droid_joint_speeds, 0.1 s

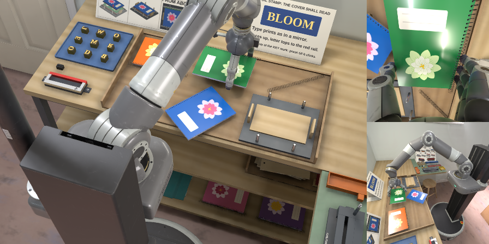R joints 23 56 15 80 -31 55 -16, 683 -148 69, -2 1 -100, 100 -2 -2, 151, tips 0 -89 176, 30 85 178, 0 85 179, -30 85 179. Torso joints 822. Base. Camera -464 -345 1303, 56 20 -81, 32 -95 -1

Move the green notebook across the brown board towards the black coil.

[-0.07, 0.21, -0.07, -0.16, -0.03, -0.04, 0.01, 0.10, 0.000, 0.000, 0.000, 0.000, 0.000, 0.000, 0.000, 0.000, 0.000, 0.000, 0.000, 0.000, 0.000, 0.000, 0.000, 0.00]
